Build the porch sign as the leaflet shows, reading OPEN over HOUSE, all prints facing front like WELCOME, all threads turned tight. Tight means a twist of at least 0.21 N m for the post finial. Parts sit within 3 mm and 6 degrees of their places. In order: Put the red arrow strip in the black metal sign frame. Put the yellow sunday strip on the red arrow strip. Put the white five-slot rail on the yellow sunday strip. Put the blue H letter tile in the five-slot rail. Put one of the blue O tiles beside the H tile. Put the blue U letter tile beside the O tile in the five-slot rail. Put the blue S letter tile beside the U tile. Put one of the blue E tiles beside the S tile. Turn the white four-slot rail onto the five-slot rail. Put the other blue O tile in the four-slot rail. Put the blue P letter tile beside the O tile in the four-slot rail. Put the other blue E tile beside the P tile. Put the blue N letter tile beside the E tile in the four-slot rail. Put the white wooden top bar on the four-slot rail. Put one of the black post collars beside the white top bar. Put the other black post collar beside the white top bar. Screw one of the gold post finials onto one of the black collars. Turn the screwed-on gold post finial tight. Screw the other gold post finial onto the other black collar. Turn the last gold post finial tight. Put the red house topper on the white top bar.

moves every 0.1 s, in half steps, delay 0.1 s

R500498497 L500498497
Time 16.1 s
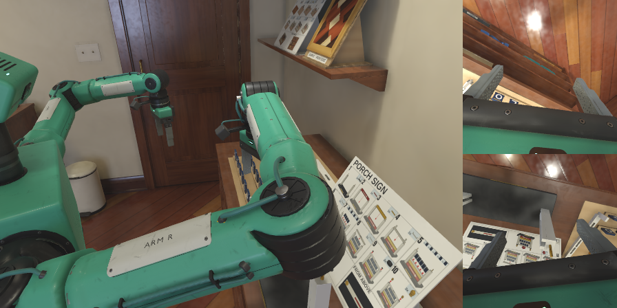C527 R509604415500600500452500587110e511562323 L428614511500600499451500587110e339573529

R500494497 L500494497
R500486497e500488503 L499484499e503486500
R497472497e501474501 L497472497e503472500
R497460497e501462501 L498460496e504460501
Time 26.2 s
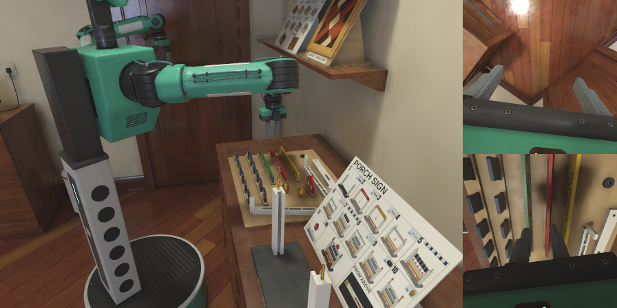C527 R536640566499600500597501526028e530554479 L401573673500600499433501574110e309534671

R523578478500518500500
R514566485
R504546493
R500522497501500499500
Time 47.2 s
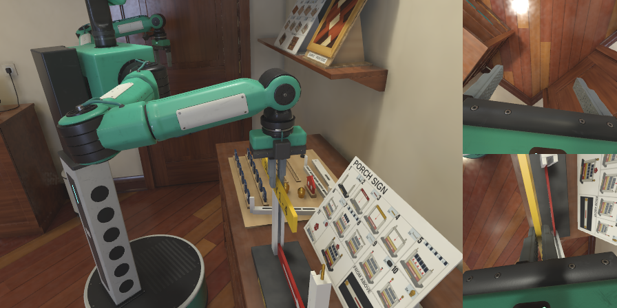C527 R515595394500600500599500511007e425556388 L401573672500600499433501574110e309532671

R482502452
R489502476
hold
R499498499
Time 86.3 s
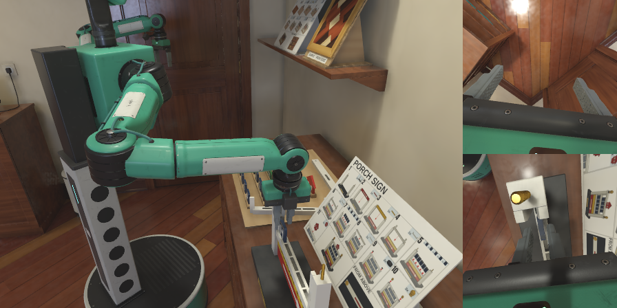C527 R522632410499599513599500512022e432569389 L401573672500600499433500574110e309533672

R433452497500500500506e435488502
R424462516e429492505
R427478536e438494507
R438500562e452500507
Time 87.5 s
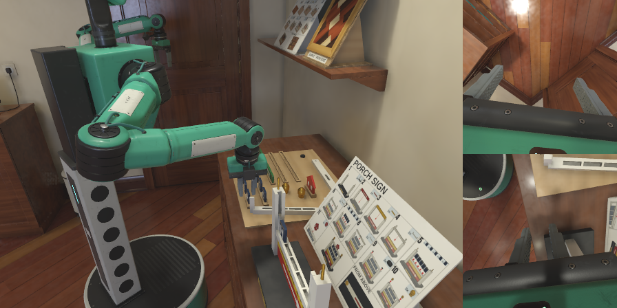C527 R502637452499599513599500512028e428566389 L401574673500600499433500574110e310533672

R529538600e623512515
R534538598e631508525
R538538597
R539536595e654466553
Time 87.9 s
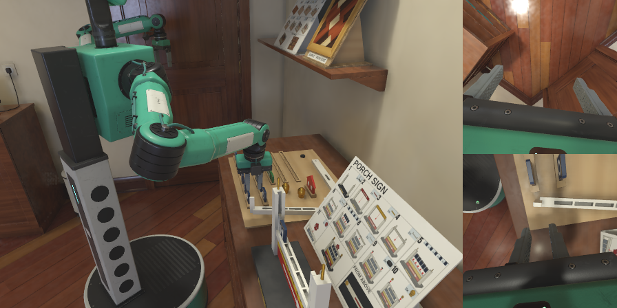C527 R509646473498599513599500512028e454568392 L401573672500600499433500574110e310533672

R542534589e654446564
R536532578500500500500e635454570
R529528563e599476561
R518524536
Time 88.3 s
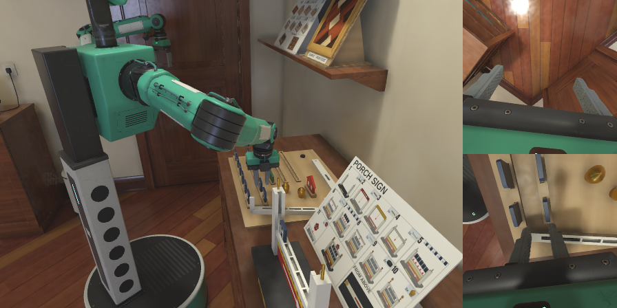C527 R517653492498599512599500512028e485560405 L401574673499600499433500574110e309533672

R507522515
R500512503
hold
hold
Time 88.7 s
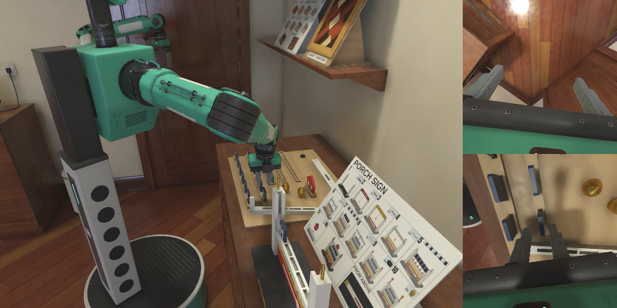C527 R519657495498599513599500512028e493559411 L401573672500600499433500574110e309533671

R500498500
hold
hold
R500514500
R501530501501502499500
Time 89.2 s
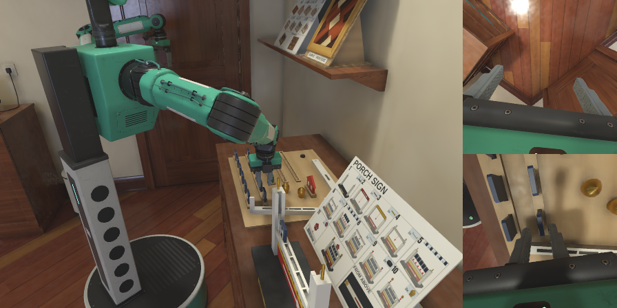C527 R519657495499599513599500512028e493559411 L401573672500600499433500574110e309533671

R501538501
R500536500
R499528499
R499518499
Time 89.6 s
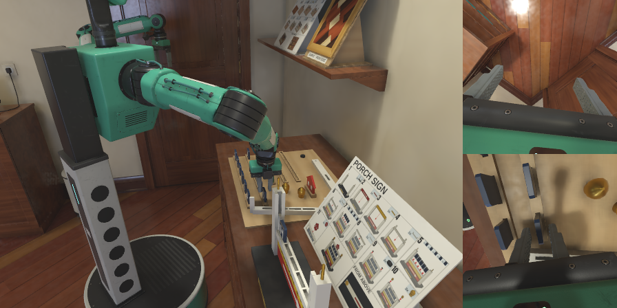C527 R520664496499599513599500511028e497559414 L401573673500600499433500574110e309533671

hold
hold
hold
R499498499500500500472
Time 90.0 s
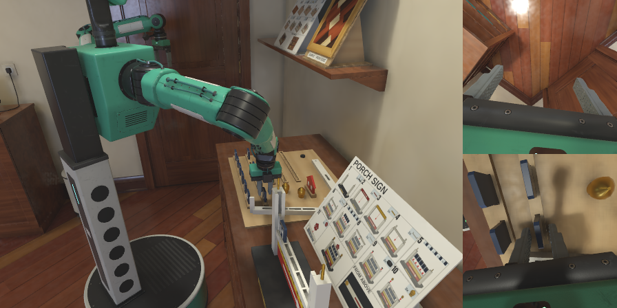C527 R520667496499599513599499511028e499559416 L401573672500600499433500574110e309533671

hold
hold
hold
hold
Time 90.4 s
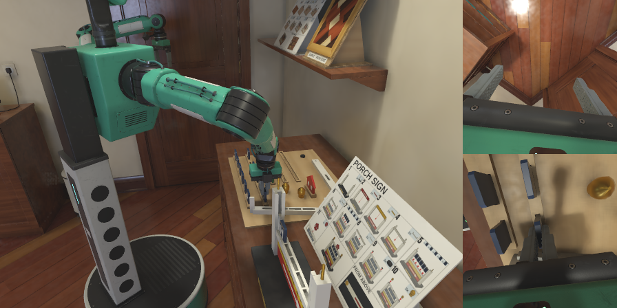C527 R519667496499599513599500511007e499559415 L401573672500600499433500574110e309533671

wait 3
R499482499
R498466496
R498458487
R499458472
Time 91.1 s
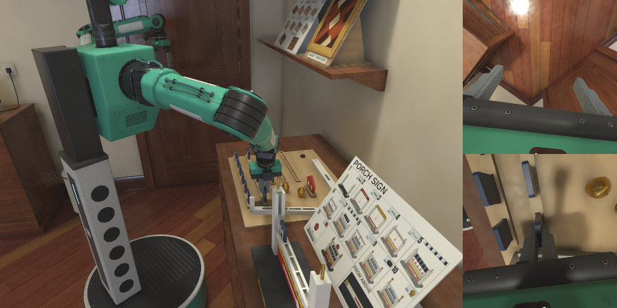C527 R519664495499599513599500511007e496559414 L401573673500600499433500574110e309533671

R504452446e441492455
R512446426e425490448
R520442412
R527444407
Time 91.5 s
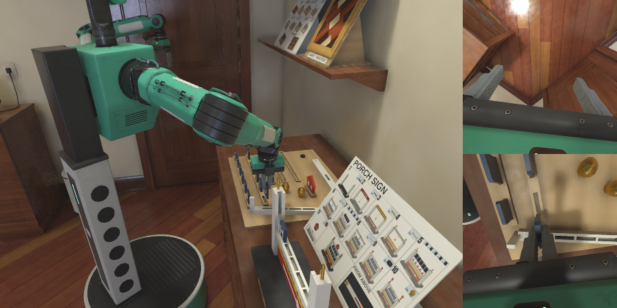C527 R521654485499599513599499511007e484557404 L401573672500600499433501574110e309532672

R536446407
R541448407
R544450407e453502480
R546454405e461506485
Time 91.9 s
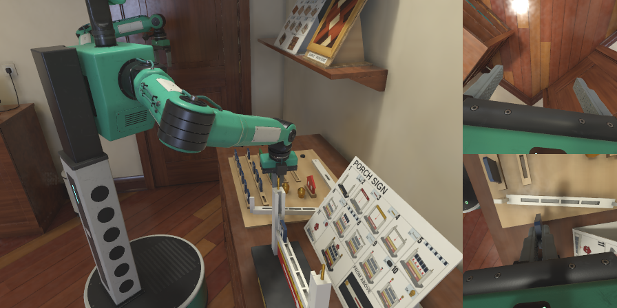C527 R528642466499599514599499511007e468556396 L401573672500600499433501574110e309532672

R544458404e473504491
R543460403e477498492
R540464400e483502495
R533468396e483502495
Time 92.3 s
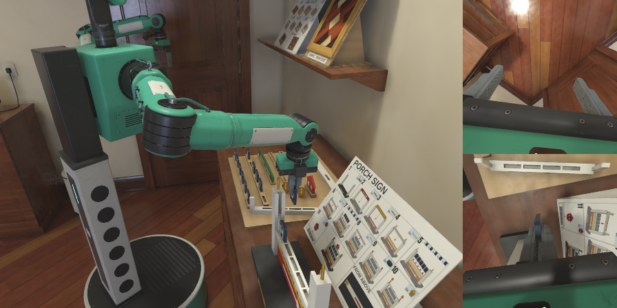C527 R538633445499599514599500511007e460556393 L401573672500600499433500574110e309533672

R517476392e474498492
R500482390e472500492
R476490392e457500490
R455496399499498499500e440498487
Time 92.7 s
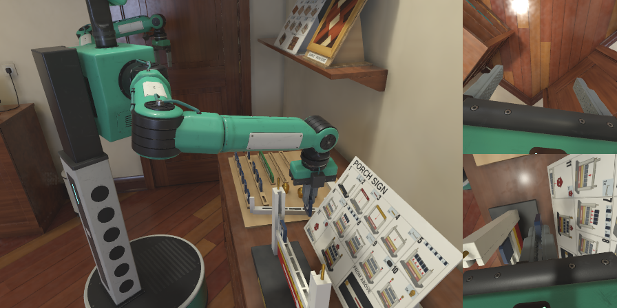C527 R542628423499599514599500511007e455557391 L401573672500600499433500574110e309533672

R437504413e432496488
R429510427e430498492
R436512448e442502494
R451514467e459502497
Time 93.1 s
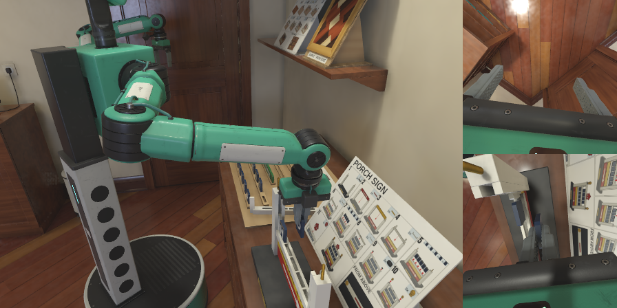C527 R531629404499599513599499512007e441556389 L401573672500600499433500574110e309533672

R473522485e482502499
R489526495e494508500
R499518499
hold
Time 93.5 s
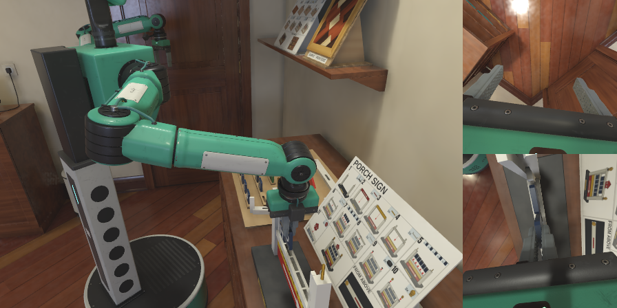C527 R524633399499599513599500512007e435557388 L401573672500600499433500574110e310533672

hold
hold
R497500500
R497504500
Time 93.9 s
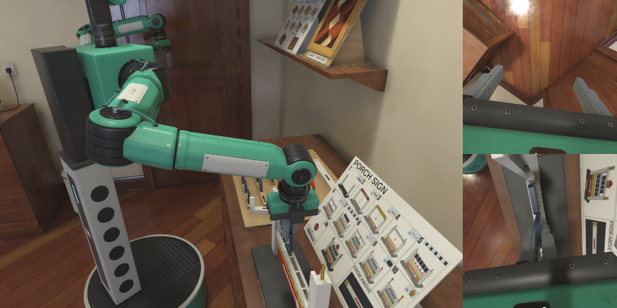C527 R525634399499599513599500512007e435558388 L401573672500600499433500574110e310533672

R499508499
R499510499
R499510499
R497510500
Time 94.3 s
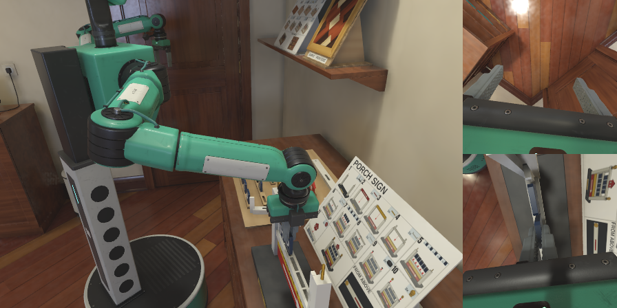C527 R525637399499599513599500512007e436558388 L401573672500600499433500574110e310533672

R497508500
R497510500
R499508499
hold
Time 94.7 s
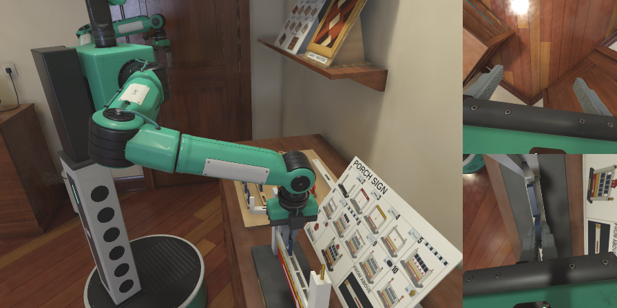C527 R524639399499599513599500512007e436558388 L401573672500600499433500574110e309533672

hold
R497498500500500500515
hold
hold
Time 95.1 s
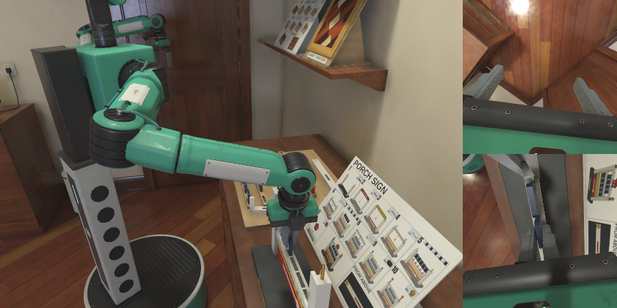C527 R525639399499599513599500512021e436559388 L401573672500600499433500574110e309533672

hold
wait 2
R499480499
R500460500
R504448507e496488499
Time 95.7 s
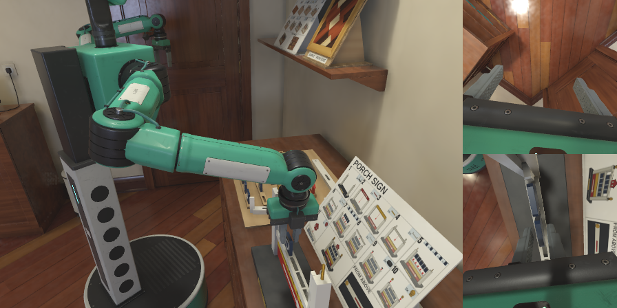C527 R525637399499599513599500512022e436558388 L401573672500600499433500574110e309533672

R513442515e506492500
R526432530e521490501
R539426546500500500506e535484503 Le500496500
R541428561e543484505
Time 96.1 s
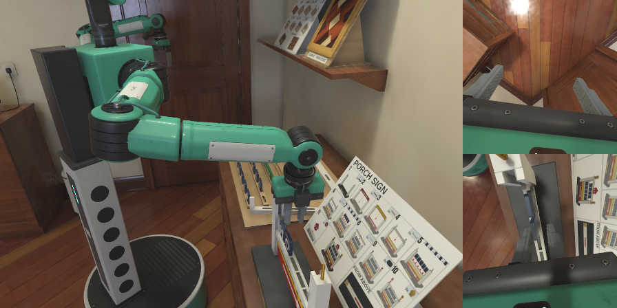C527 R529624404499599513599500512022e437555389 L401573672500600499433500574110e310532672

R536434575497500500500e547488506
R521450586e538488506
R505470593497500500500e531496505
R488492599
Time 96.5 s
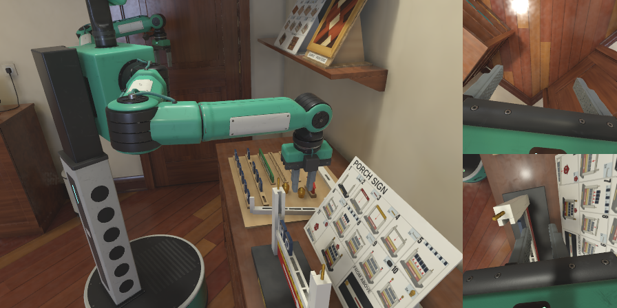C527 R535612420499599511599500512028e446552390 L401574672500600499433500574110e310533672

R479506604499500499500
R467524601497500500500
R464530599497500500500e526502505
R461534596499500499500e527506506
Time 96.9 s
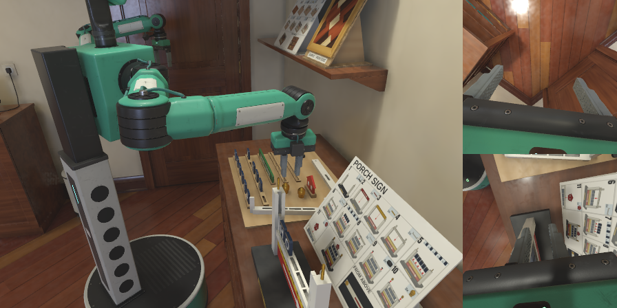C527 R531615442499600508599500512028e451551391 L401573672500600499433500574110e309532672

R460536594499500499500e536504509
R456540593497500500500e546500513
R460538594497500500500e553502514
R460540594497500500500
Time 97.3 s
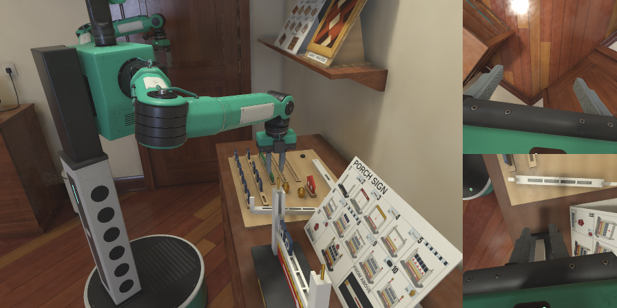C527 R523623462499600506599500511028e458552392 L401573672500600499433500574110e309532672

R460538594
R463538594499500499500
R463540594497500500500
R464538596497500500500
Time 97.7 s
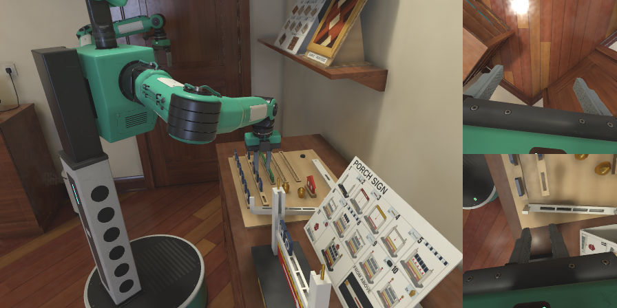C527 R515632482500600504599500511028e473553398 L401573672500600499433500574110e310533671

R464536596497500500500
R466536597499500499500
R467534598499500499500e601524588
R470534598499500499500e602524599
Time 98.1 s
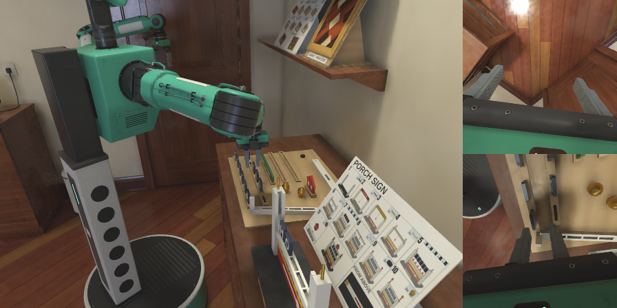C527 R508640503500600502599500511028e494557412 L401573672500600499433500574110e309533671

R471534600
R474532600499500499500
R473530601
R476528601500500500500
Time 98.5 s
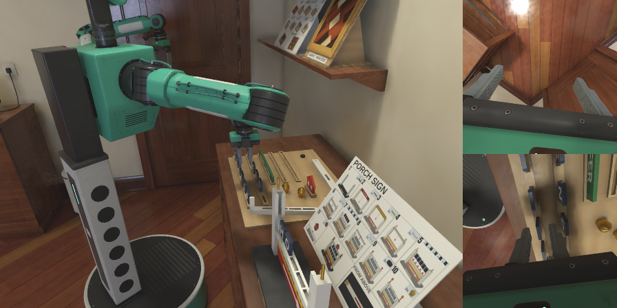C527 R502647524501600500599499511028e514563434 L401573673500600499433500574110e309533671

R478526595e548530615
R484522581500500500500e537520601
R489518564
R494518538
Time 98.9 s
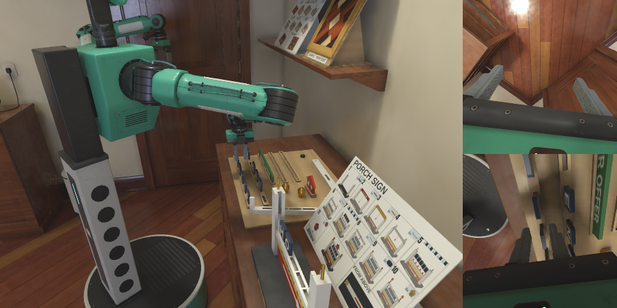C527 R498653544500600499599500511028e524569458 L401574673500600499433500574110e309533671

R496520516
hold
R499504499
hold
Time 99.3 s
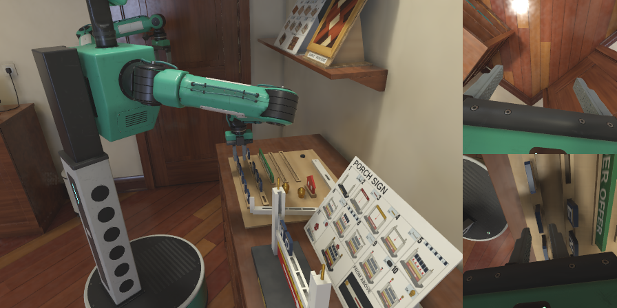C527 R498656547500600499599500511028e526571465 L401573673500600499433501574110e309533671

hold
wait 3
R500498497
hold
hold
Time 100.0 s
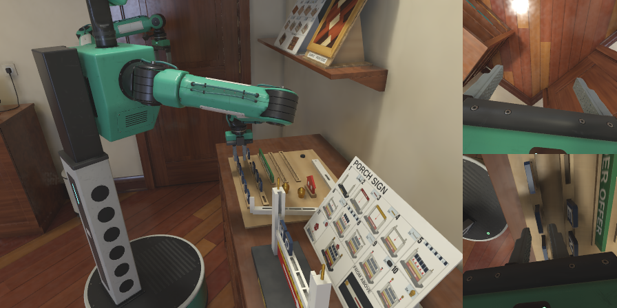C527 R498656547501600500599500511028e526571464 L401573673500600499433501574110e309533671

hold
R500516497
R498534496
R497542497
R499538499
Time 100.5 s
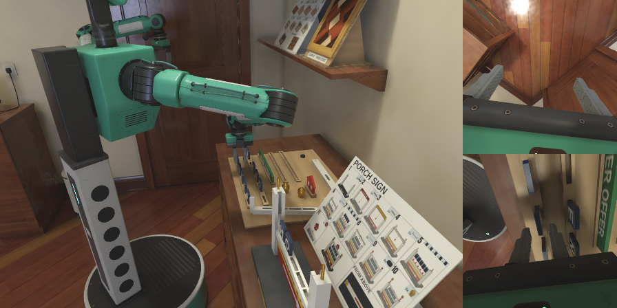C527 R498660547501600500599500511028e526573465 L401573673500600499433501574110e309533671

R500530500
R499520499
hold
hold
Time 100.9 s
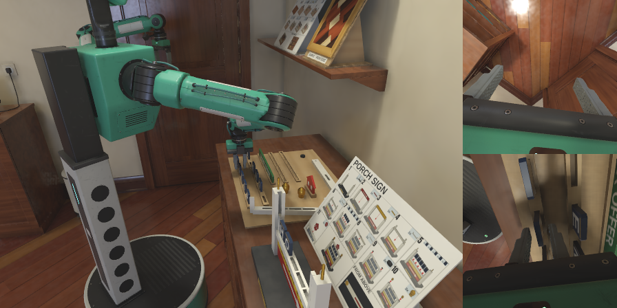C527 R498667547500600500599500511028e525576466 L401573673500600499433501574110e309533671

hold
R500498497500500500472
hold
hold
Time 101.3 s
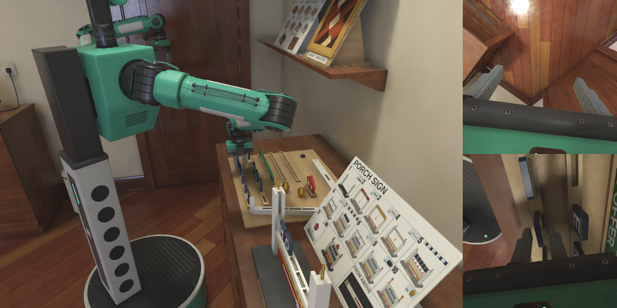C527 R498667547500600500599500511013e525576466 L401573673500600499433501574110e309533671

hold
hold
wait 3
R500484500
R500468497
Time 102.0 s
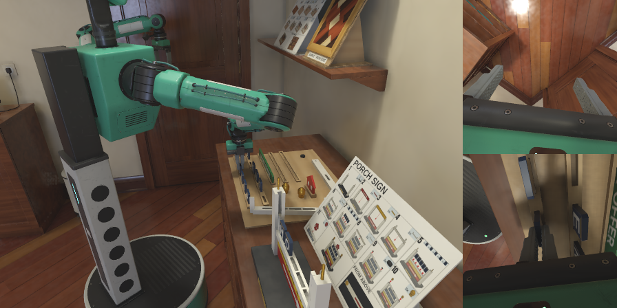C527 R498667547500600499599500511007e525576466 L401573673500600499433501574110e309533671

R505462489
R513466474
R524464451
R535460431
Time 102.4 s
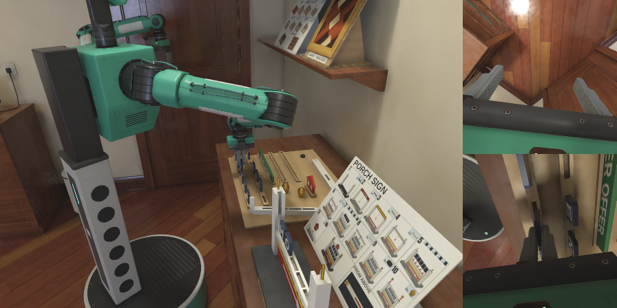C527 R500659544501600500599499511007e525573462 L401574673500600499433501574110e309533671

R540456414e468454403
R543456408
R543456406
R541460404
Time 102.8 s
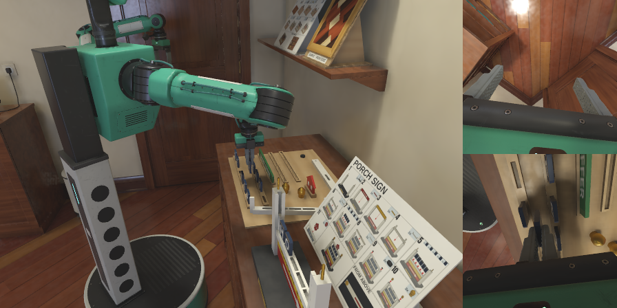C527 R509650526501600500599499511007e518564442 L401573672500600499433501574110e309532671

R541460401
R538460401
R537462400
R536464399
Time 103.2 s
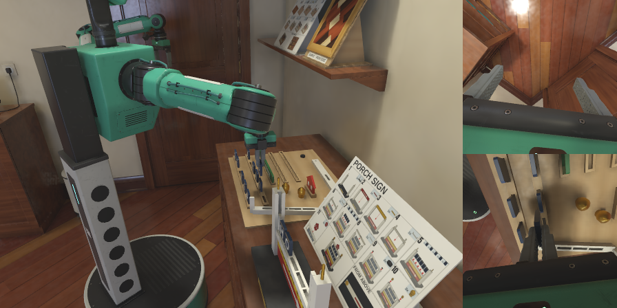C527 R518642505500600500599500511007e504558421 L401573672500600499433501574110e309533671

R533464399
R531464397e421490438
R531466397e421496447
R528468397e424496455
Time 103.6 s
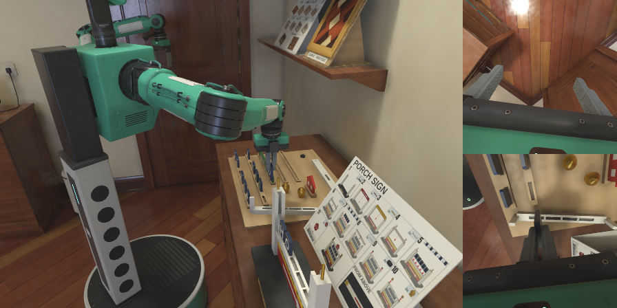C527 R525635484500600500599500511007e486554406 L401573672500600499433501574110e309533671

R526468395e425492459
R526468395e431492468
R523468395e437494473
R520470392e437498476
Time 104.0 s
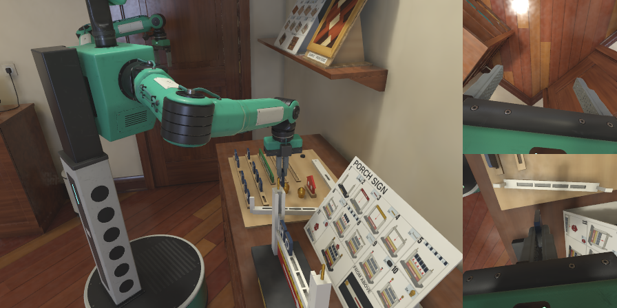C527 R531628461500600500599500511007e470553397 L401573672500600499433500574110e309532671

R517470392
R513474391
R510472391
R507474391e457498490
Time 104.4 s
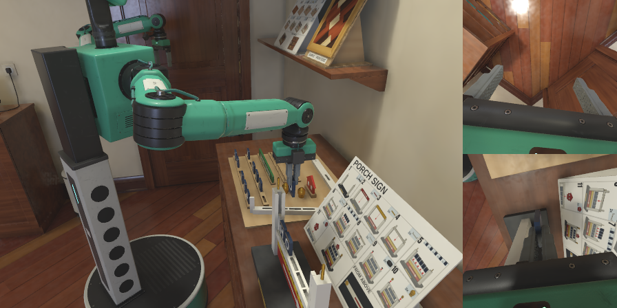C527 R535622439500600500599500511007e457552392 L401573672500600499433500574110e309533671

R501476391e459500491
R497478390e460498493
R491480387e462496494
R486484390e466498495
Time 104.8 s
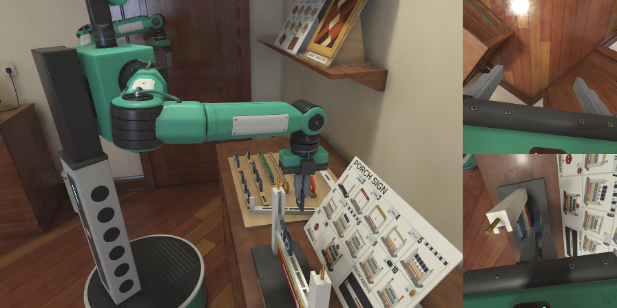C527 R535618415500600500599500511007e448551390 L401573672500600499433500574110e309533671

R477494393e463500495
R471504400e460504495
R467522419
R469538440
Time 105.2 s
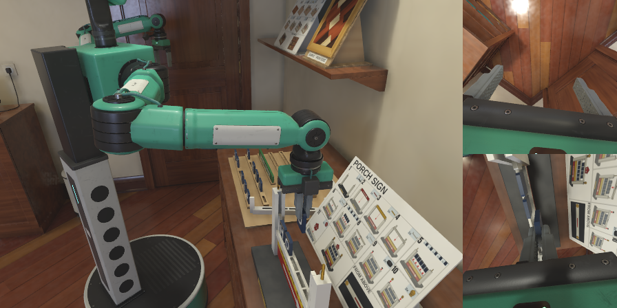C527 R530617393500600500599500511007e439552389 L401573672500600499433500574110e309532672

R475556462
R483566481e493522499
R491560492
R497544497
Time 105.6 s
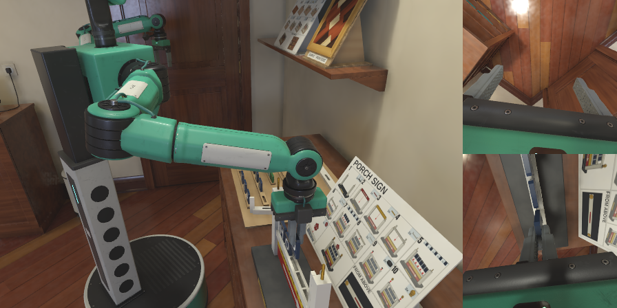C527 R526630386500600499599500511007e436554388 L401574672500600499433500574110e309532672

R497522500
hold
hold
hold
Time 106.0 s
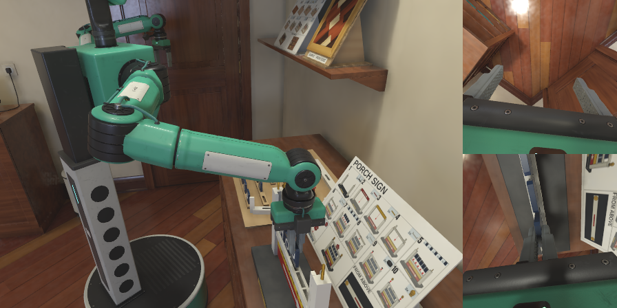C527 R526634386500600499599500511007e436556388 L401573672500600499433500574110e310532672

hold
hold
R499498501
hold
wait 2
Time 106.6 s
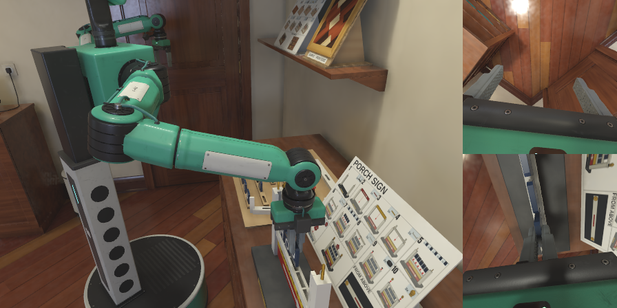C527 R526634387500600499599500511007e436556388 L401573672500600499433500574110e310532672

R497500500
R497504500
R497508500
R497510500
R499510499
